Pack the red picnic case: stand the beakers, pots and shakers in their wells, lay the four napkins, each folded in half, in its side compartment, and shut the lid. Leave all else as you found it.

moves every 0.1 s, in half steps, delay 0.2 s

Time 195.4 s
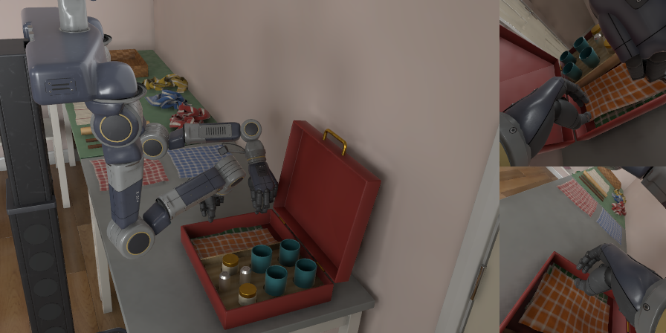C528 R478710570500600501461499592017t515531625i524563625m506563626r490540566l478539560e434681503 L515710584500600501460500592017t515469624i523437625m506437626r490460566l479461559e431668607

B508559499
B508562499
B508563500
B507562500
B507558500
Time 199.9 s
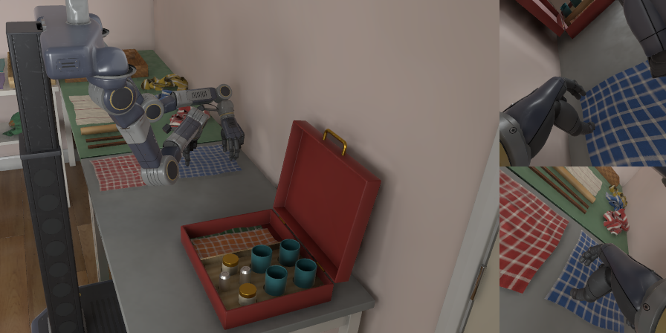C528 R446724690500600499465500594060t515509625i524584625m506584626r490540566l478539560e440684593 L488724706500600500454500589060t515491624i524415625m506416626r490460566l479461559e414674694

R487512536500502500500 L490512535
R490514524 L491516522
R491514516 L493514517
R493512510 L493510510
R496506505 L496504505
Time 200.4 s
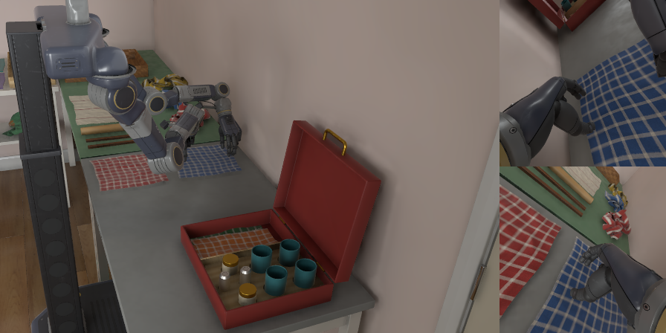C528 R443727700500600499466501594060t515509625i524584625m506584626r490540566l478539560e442681601 L486727716500600499453501589060t515491624i524415625m506416626r490460566l479461559e414671699

hold
L499498497
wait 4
R500498496 L500498496
hold
hold
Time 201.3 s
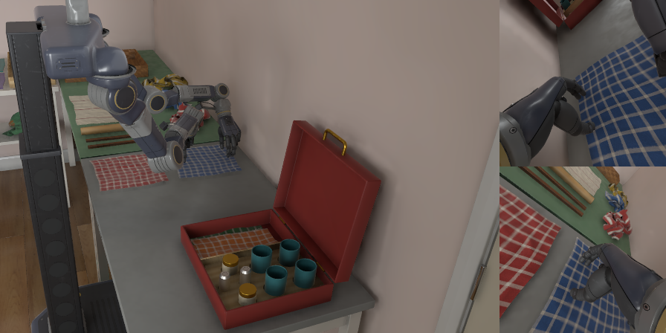C528 R442728701500600500466500594060t515509625i524584625m506584626r490540566l478539560e441681602 L486728717500600500454500589060t515491624i524415625m506416626r490460566l479461559e415671700

hold
R499506497 L498504495
R502512496 L499510493
R502516496 L501514492
R502514496 L501514494
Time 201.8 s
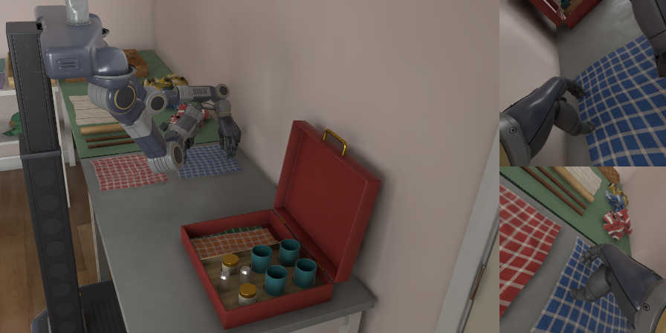C528 R442729701500600499466500594060t515509625i524584625m506584626r490540566l478539560e441681602 L486729717500600500454500589060t515491624i524415625m506416626r490460566l479461559e415671699

R500512496 L500512496
R499510497 L500508496
R499508497 L499506497
R499504497 L499504497
hold
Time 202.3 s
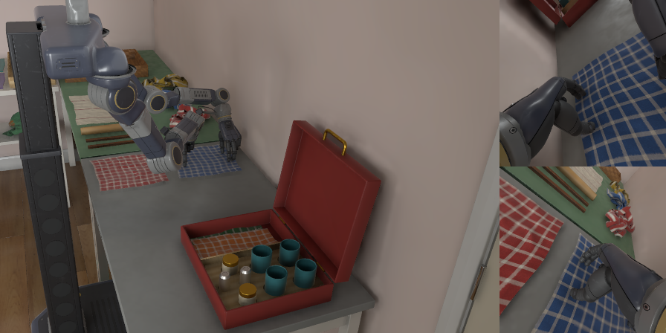C528 R443733701500600500466500594060t515509625i524584625m507584625r490540566l478539560e441681601 L486733716500600500454501589060t515491624i524415625m506416626r490460566l479461559e415670699

R499504497500500500500m500501500
Lm500499500
hold
Rt500504500i500496500m500496500 Lt500495500i500504500m500504500
Rt500511500i500488500m500488500 Lt500488500i500512500m500512500
Ri500488500 Li500512500
Rt500511500i500488500m500488500 Lt500489500i500512500m500512500
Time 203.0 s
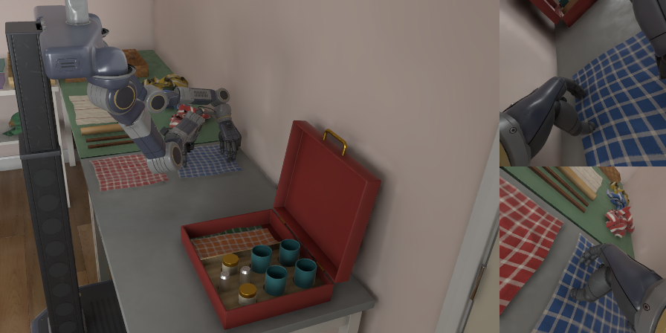C528 R443733701500600500466500594055t515511625i524580626m507581625r490540566l478539560e441681601 L487733716501600500454501589054t515489625i524420625m507419625r490460566l479461559e415670699

Rt500498500i500487500m500488500 Lt500489500i500512500m500512500
Rt501502499i500497499m500499500 L497504497t500489500i500511500m500511500
Rt501512498i499492498m500495498r500500498l500500498 Lt500487500i500506500m500506500
Rt501522496i498490497m499494497r500500497l501500497 Lt500494498i500503499m500502499
Rt502523495i499489497m499491497r500500497 Lt501484496i499507498m500506498r500500498l500500498
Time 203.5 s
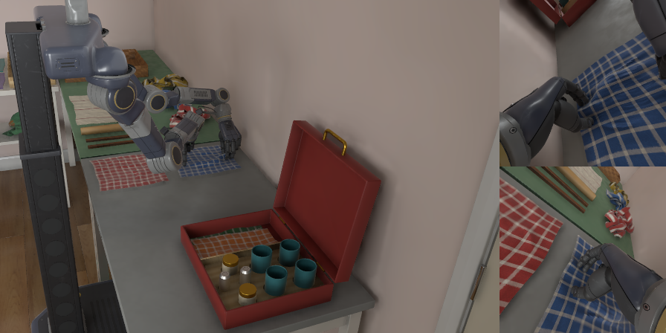C528 R443733701500600500466500594039t515515625i524570626m507568625r490540566l478539560e441681602 L486733716500600500453500588029t515481625i524436626m507436626r490460566l479461559e415670699

Rt502518496i499491498m500493498r500500497l501501497 Lt502477494i499511497m499510497r500500497l501500497
Rt501509498i500493499m500494499r500500497 Lt502477494i499511497m499510497
Rt500505499i499494499r500500497l501501498 Lr500500497l501499497
Rt500504499i499494499m500496500r500500497l500500498 Lt500494499i499505499m500504499r500500497
Rt500505499i499495499m500496500l500500498 Lt500498500i499503500m500502500l501499498
